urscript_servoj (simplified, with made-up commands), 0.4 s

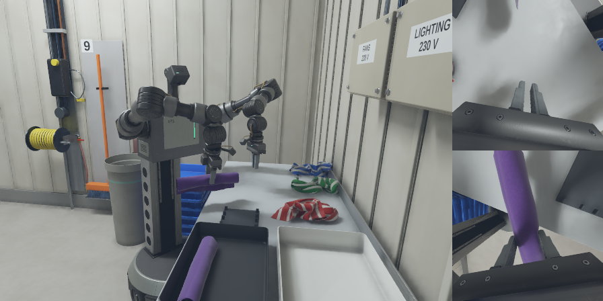R joints 115 12 -111 96 -68 37 103, 475 -78 127, -25 7 -97, 92 -28 -26, 44. L joints 123 27 -119 116 -66 20 69, 476 204 127, 0 0 -100, -96 29 0, 13. Torso joints 624. Base. Camera 1414 -799 558, -73 63 -25, 65 76 1
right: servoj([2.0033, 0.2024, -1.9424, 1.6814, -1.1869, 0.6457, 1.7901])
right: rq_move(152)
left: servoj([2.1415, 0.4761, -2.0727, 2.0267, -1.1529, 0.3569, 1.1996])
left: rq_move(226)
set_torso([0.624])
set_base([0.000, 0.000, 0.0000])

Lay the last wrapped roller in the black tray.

right: servoj([2.0046, 0.2031, -1.9419, 1.6815, -1.1877, 0.6474, 1.7899])
right: rq_move(166)
left: servoj([2.1416, 0.4757, -2.0725, 2.0272, -1.1530, 0.3568, 1.2004])
set_base([0.000, 0.000, -0.0436])
